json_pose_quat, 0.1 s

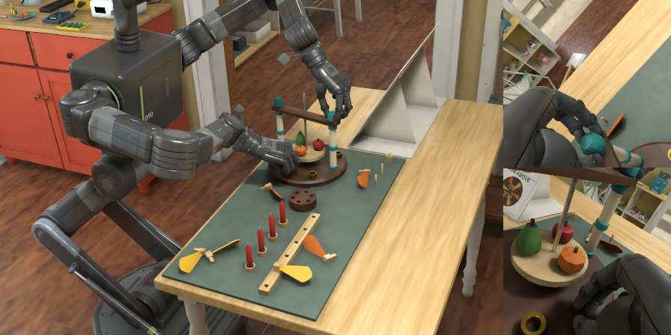R 426 91 45, 7 34 -94, 93 31 19, 5, tips 15 37 124, 24 57 125, 6 57 125, -10 40 66, -21 39 60. L 540 157 194, 0 1 -100, -97 25 1, 16, tips 14 -31 124, 28 -62 125, 5 -62 125, -10 -41 57, -21 -40 52. Base. Camera 1084 -1247 955, -42 74 -52, 89 45 -8
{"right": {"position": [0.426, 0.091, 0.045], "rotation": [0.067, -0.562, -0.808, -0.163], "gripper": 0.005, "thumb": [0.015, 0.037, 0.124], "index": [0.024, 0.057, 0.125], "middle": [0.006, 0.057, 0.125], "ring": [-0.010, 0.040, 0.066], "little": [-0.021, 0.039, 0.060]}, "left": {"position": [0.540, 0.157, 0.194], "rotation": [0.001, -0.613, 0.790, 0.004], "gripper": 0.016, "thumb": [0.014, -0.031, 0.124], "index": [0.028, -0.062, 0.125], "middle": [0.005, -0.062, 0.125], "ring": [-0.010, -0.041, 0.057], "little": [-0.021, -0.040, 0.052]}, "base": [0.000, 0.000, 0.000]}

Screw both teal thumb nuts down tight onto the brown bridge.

{"right": {"position": [0.425, 0.090, 0.037], "rotation": [0.068, -0.563, -0.808, -0.160], "gripper": 0.017, "thumb": [0.012, 0.025, 0.126], "ring": [-0.011, 0.040, 0.066]}, "left": {"position": [0.540, 0.158, 0.195], "rotation": [0.001, -0.474, 0.880, -0.001], "gripper": 0.001, "thumb": [0.021, -0.070, 0.104], "index": [0.021, -0.040, 0.116], "middle": [0.005, -0.044, 0.116], "little": [-0.021, -0.041, 0.051]}}
